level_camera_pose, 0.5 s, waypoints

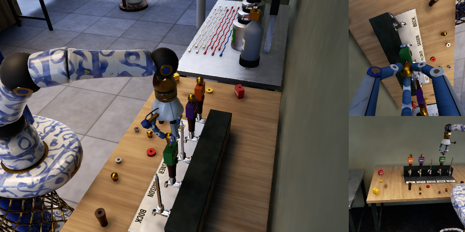R -39 611 615, 1 100 0, -41 0 91, 23, tips 0 -19 146, 16 10 146, -18 10 146. Base. Camera 941, -3 66 75, 100 4 0
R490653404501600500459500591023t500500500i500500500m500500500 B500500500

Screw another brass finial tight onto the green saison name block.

R490658404501600501459500591008t500508497i490494495m510494495
